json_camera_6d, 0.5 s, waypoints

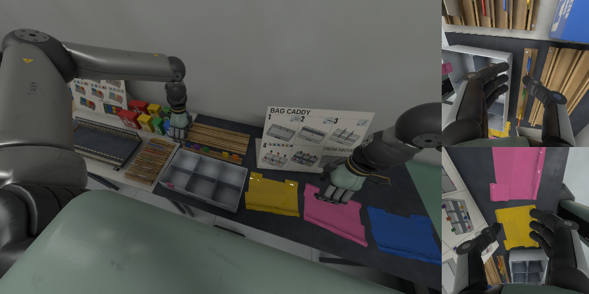R 355 137 504, 0 58 81, -30 78 -55, 50, tips 0 -35 145, 23 33 146, 0 33 146, -23 33 146. L -178 -43 703, -5 72 69, 30 -65 70, 24, tips 0 22 145, 23 -20 147, 0 -20 147, -23 -20 146. Base. Head 17 54. Camera 1423, 0 -58 -82
{"right": {"position": [0.355, 0.137, 0.504], "rotation": [0.955, 0.240, -0.175, -0.297, 0.778, -0.554], "gripper": 0.050, "thumb": [0.000, -0.035, 0.145], "index": [0.023, 0.033, 0.146], "middle": [0.000, 0.033, 0.146], "ring": [-0.023, 0.033, 0.146]}, "left": {"position": [-0.178, -0.043, 0.703], "rotation": [-0.953, -0.244, 0.178, 0.297, -0.653, 0.697], "gripper": 0.024, "thumb": [0.000, 0.022, 0.145], "index": [0.023, -0.020, 0.147], "middle": [0.000, -0.020, 0.147], "ring": [-0.023, -0.020, 0.146]}, "base": [0.000, 0.000, 0.000], "head": [0.299, 0.950]}

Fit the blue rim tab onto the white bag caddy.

{"right": {"position": [0.354, 0.137, 0.504], "rotation": [0.955, 0.240, -0.175, -0.297, 0.778, -0.554], "gripper": 0.050, "thumb": [0.000, -0.035, 0.144], "index": [0.023, 0.033, 0.147], "middle": [0.000, 0.033, 0.147], "ring": [-0.023, 0.033, 0.147]}, "left": {"position": [-0.176, -0.042, 0.742], "rotation": [-0.955, -0.241, 0.175, 0.294, -0.663, 0.689], "gripper": 0.024, "thumb": [0.000, 0.022, 0.145], "index": [0.023, -0.019, 0.146], "middle": [0.000, -0.020, 0.147], "ring": [-0.023, -0.019, 0.146]}, "base": [0.000, 0.000, 0.000], "head": [0.296, 0.953]}
